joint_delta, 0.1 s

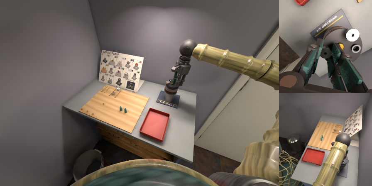R joints 105 71 83 114 -82 -95 -48, 638 -405 1079, -1 0 -100, 100 2 -1, 21. Torso joints 668. Base. Head -13 43. Camera 131 -20 1522, 71 -16 -68, -23 -97 0

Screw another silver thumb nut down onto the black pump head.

R510498487500501502756492 B500500500
